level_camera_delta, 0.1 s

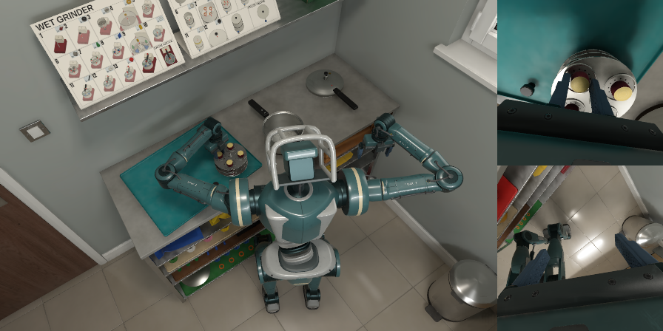R 447 1304 921, 0 100 0, 100 0 7, 110. L -242 1407 1034, 0 100 0, 69 0 72, 33. Base. Camera 1498, -6 82 56, 100 7 0

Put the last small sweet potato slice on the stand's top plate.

L500501500500500500512
